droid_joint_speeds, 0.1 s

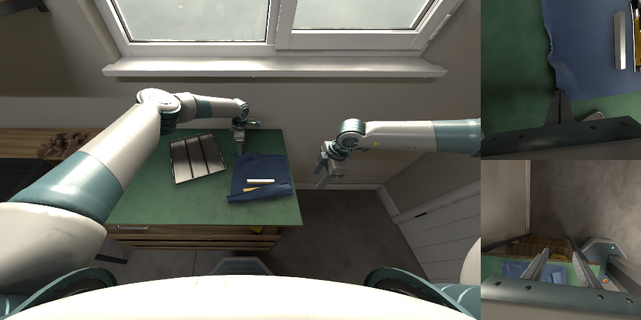R joints 93 60 -116 122 -102 70 -22, 483 -329 102, 0 0 -100, -100 6 0, 60. L joints 84 2 -117 54 106 -68 -42, 692 2 28, -10 0 -99, -99 2 10, 1. Torso joints 772. Base. Head 0 52. Camera 132 -3 689, 61 0 -79, 0 -100 0

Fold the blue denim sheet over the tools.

[0.00, 0.00, 0.00, 0.00, 0.00, 0.00, 0.00, 0.53, 0.00, 0.00, 0.00, 0.00, 0.00, 0.00, 0.00, 1.00, 0.000, 0.000, 0.000, 0.00, 0.00, 0.00]
